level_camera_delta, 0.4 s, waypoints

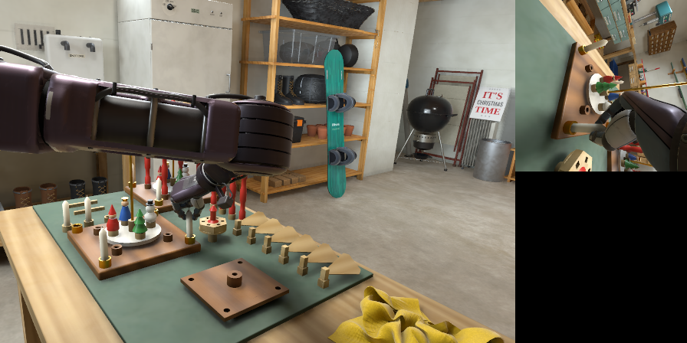R -135 329 796, 0 86 50, -100 0 0, 3, tips 13 27 104, 14 48 106, 5 38 53, -9 36 47, -19 35 43. Base. Camera 422, 1 26 96, 100 -6 0

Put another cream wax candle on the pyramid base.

R502506500500499499512t500493500i499510499m500500503r500500501l500499503 B500500500
